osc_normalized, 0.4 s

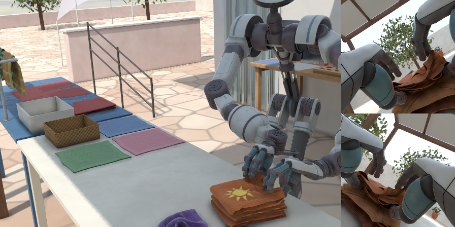R 891 333 81, 79 6 -61, 61 5 79, 44, tips 22 26 153, 30 91 154, 6 91 154. L 934 434 79, 72 -32 -62, -56 25 -79, 41, tips 22 -29 152, 30 -90 154, 6 -90 154. Base. Camera 2048 1005 747, -71 -64 -30, -66 75 -5

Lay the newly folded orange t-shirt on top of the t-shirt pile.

[-0.157, 0.052, -0.004, 0.008, -0.022, 0.001, 0.26, -0.004, -0.007, 0.005, 0.001, -0.011, 0.006, 0.000, 0.000, 0.000, -0.161, 0.049, 0.004, -0.010, -0.021, 0.000, 0.20, 0.000, 0.000, 0.000, 0.000, 0.000, 0.000, 0.000, 0.000, 0.000, 0.000, 0.000, 0.000]
